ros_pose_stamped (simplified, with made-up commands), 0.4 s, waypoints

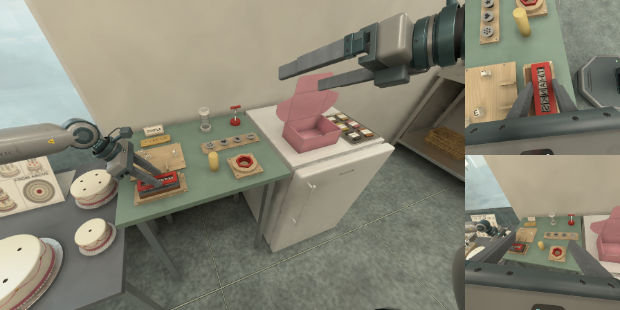R 496 -238 432, 73 47 -50, 32 -88 -35, 128. L 610 168 74, 9 -49 -87, -98 -18 0, 47. Base. Camera 137 -16 576, 73 -13 -67, -18 -98 0
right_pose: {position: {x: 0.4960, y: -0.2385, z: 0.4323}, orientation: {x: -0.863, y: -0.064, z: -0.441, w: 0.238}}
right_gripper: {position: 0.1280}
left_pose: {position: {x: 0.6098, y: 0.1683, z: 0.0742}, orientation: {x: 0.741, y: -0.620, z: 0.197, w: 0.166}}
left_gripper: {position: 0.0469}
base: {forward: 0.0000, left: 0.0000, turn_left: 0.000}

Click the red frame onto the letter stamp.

right_pose: {position: {x: 0.4959, y: -0.2386, z: 0.4322}, orientation: {x: -0.863, y: -0.064, z: -0.440, w: 0.238}}
left_pose: {position: {x: 0.6099, y: 0.1682, z: 0.0636}, orientation: {x: 0.741, y: -0.620, z: 0.197, w: 0.166}}
left_gripper: {position: 0.0413}
base: {forward: 0.0000, left: -0.0001, turn_left: 0.000}
